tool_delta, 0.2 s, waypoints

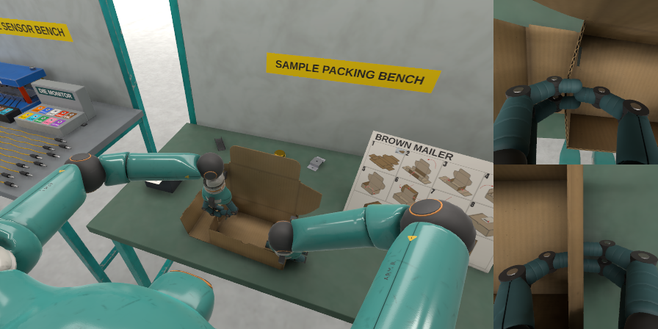R 113 744 450, 15 91 39, 94 -1 -35, 5, tips 0 -10 127, 12 12 129, -12 11 129. L -92 696 562, 4 99 12, 95 0 -31, 0, tips 0 7 128, 12 -1 127, -12 -1 127. Base. Camera 752, -1 65 76, 100 1 0

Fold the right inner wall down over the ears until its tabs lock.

R501497502500499500495t500502499i500495498m500495499 L504525471492499509517t500512502i500484504m500484504 B500500500
